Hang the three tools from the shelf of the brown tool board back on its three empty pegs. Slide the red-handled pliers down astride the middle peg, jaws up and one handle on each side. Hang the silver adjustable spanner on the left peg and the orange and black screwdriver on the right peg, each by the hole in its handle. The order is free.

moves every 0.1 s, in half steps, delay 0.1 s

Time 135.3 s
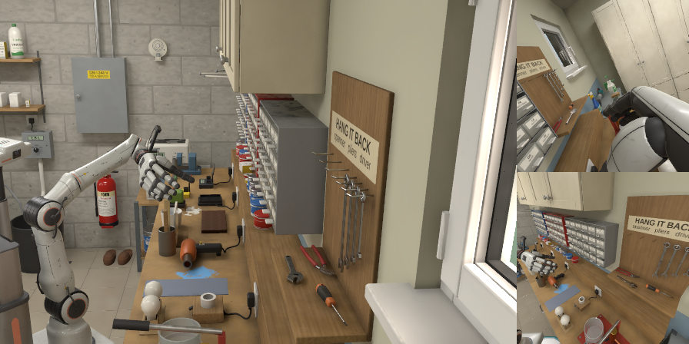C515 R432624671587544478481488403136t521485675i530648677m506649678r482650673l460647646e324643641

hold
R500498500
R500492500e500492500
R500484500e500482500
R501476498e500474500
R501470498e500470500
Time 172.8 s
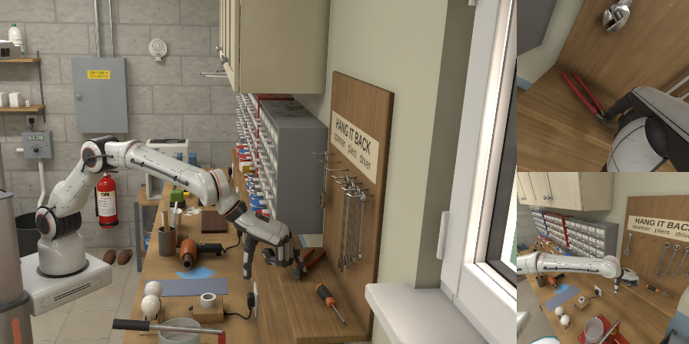C515 R511651566513599499599487493088t522496677i522647676m509562605r486557594l469556585e382586618

R504470505t500510499
R501488503t500511500
R499498502t500512500
Rt500512499
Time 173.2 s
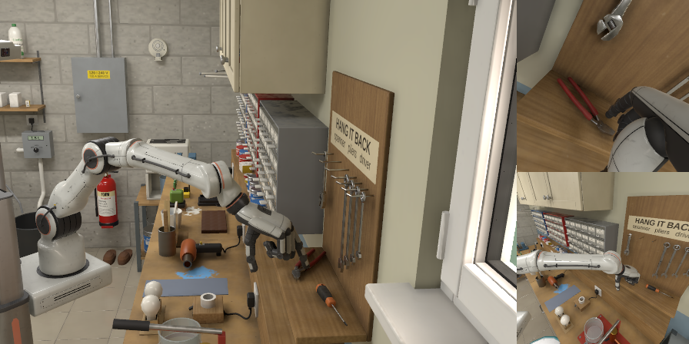C515 R512646566512599499599488493075t522509677i522648676m509562605r486557594l469556585e383587618

Rt500512493
Rt500510488
Rt500507487
Rt500503492
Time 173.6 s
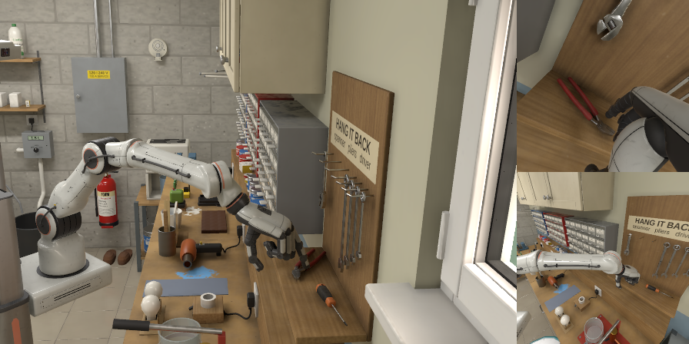C515 R512646566512599499599488493059t522524671i522648676m509562605r486557594l469556585e383587618

Rt501505490
R501498503500502500500t501508491i499490503r500500499l501500499
R515494515500512504500t501504493i499492502r501500500l501500500
R531490527502522510500i500488501r501500500
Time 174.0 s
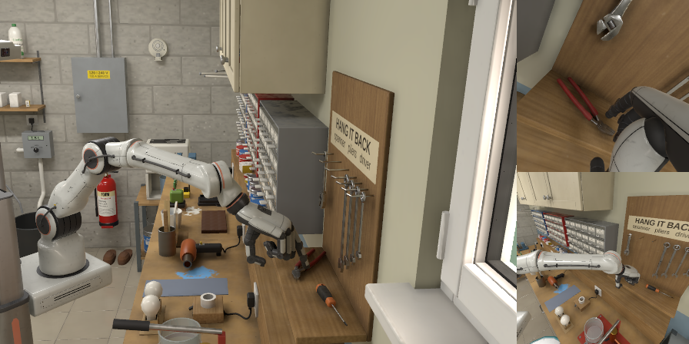C515 R512646566512599499599488492052t523531657i522646677m509562605r486557594l470556585e383587618

R541488535502528510500i500489500r500500501
R543488534500530509500i500490499r499500500
R543486534500530509500i500489500
R540486532500528509500i500488500
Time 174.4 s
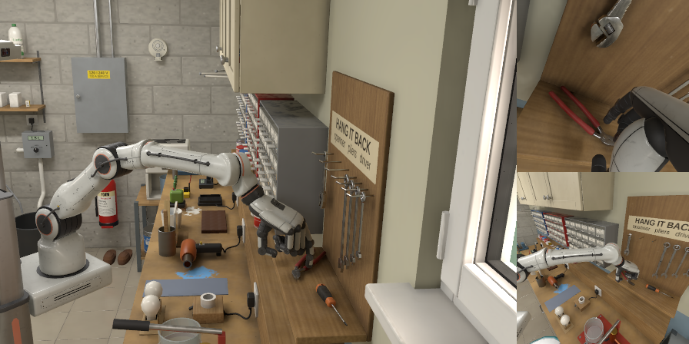C515 R520644572505600500596495473042t523533654i521630678m509562605r486557594l470556585e391593621

R525492522499516506500i500487500
R507496508499506502500i500488497
R497498501i500488488
Ri501488480
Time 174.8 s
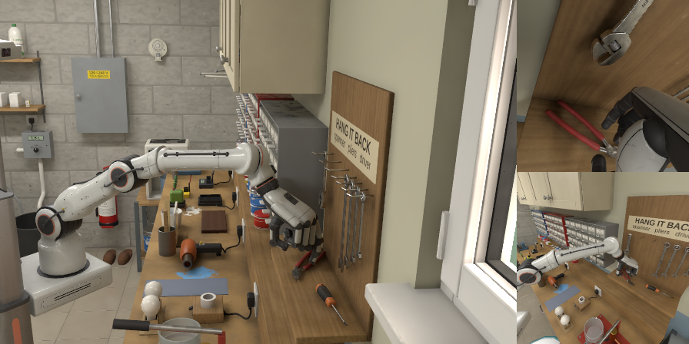C515 R526642577500600500591500459034t523532654i521615677m509562605r486557594l470556585e399602623

Rt500501502i501493495l500500499
Rt501506499i501496504m500500497r500501496l500500497
Rt500499500i501498494m500500501r501500500l501500500
Rt499499503i500497494m499500500r501500500l501500500
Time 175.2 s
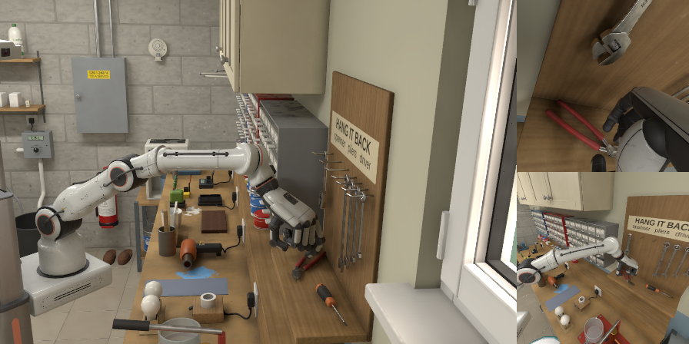C515 R526642577500600500591500460027t523534655i522603668m509562604r486557593l470556584e399602623

Rt499502503i500494494m500500497r500500498l500501498
Rt500499499i500502497m500500501r499500501l500500501
R512500504497504496500t500499500i500501499m500500501r499500501l500500501
R537508506493512487500t500502499i500498498m500500499r500500499l500500499
